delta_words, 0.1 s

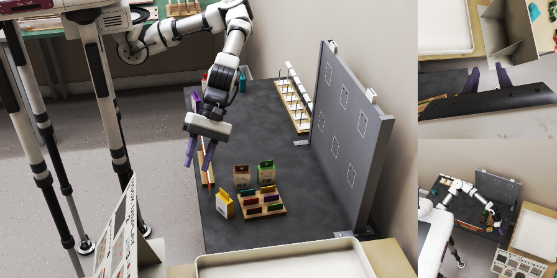R -64 713 799, -32 75 -58, -87 -47 -13, 37. Base. Camera 1769, -3 62 78, 100 5 0

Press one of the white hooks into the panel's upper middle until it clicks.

R right 30 down 13 away 50 tipaway 2 cw 1 B500500500
